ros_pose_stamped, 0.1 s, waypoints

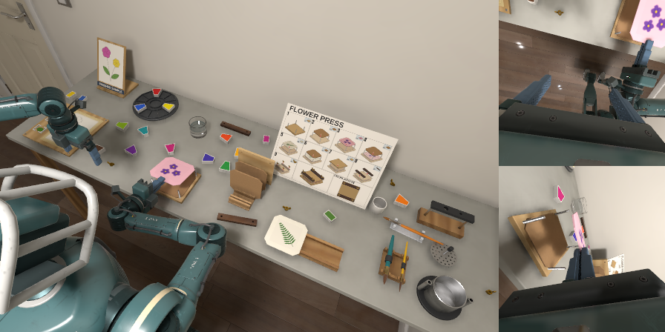R 480 102 128, 97 0 -25, 25 0 97, 2. L 372 284 289, 0 0 -100, 0 -100 0, 110. Base. Camera 11 -424 1046, 58 23 -78, 43 -90 4
right_pose: {position: {x: 0.4797, y: 0.1020, z: 0.1283}, orientation: {x: 0.560, y: 0.559, z: 0.433, w: 0.432}}
right_gripper: {position: 0.0017}
left_pose: {position: {x: 0.3720, y: 0.2840, z: 0.2894}, orientation: {x: 1.000, y: 0.001, z: 0.000, w: 0.000}}
left_gripper: {position: 0.1100}
base: {forward: 0.0000, left: 0.0000, turn_left: 0.000}

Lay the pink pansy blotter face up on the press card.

right_pose: {position: {x: 0.4851, y: 0.1097, z: 0.1208}, orientation: {x: 0.556, y: 0.563, z: 0.431, w: 0.433}}
right_gripper: {position: 0.0000}
base: {forward: 0.0000, left: -0.0002, turn_left: 0.000}
